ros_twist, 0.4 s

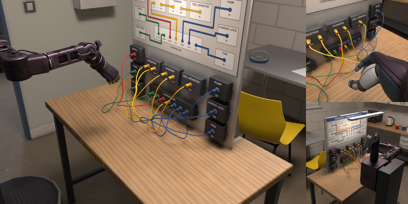R 459 -436 1072, 32 56 -76, 57 -76 -32, 15, tips 12 20 105, 13 59 105, 5 36 62, -8 34 55, -18 33 50. Base. Camera -139 -1515 1568, 54 71 -45, 79 -61 0

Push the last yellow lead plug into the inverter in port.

twist: {linear: {x: -0.038, y: -0.028, z: 0.002}, angular: {x: -0.03, y: -0.03, z: 0.18}}
gripper: {position: 0.015}
thumb: {thumb_x: 0.000, thumb_y: 0.000, thumb_z: 0.000}
index: {index_x: 0.000, index_y: 0.000, index_z: 0.000}
middle: {middle_x: 0.000, middle_y: 0.000, middle_z: 0.000}
ring: {ring_x: 0.000, ring_y: 0.000, ring_z: 0.000}
little: {little_x: 0.000, little_y: 0.000, little_z: 0.000}
cmd_vel: {linear: {x: 0.000, y: 0.000}, angular: {z: 0.000}}
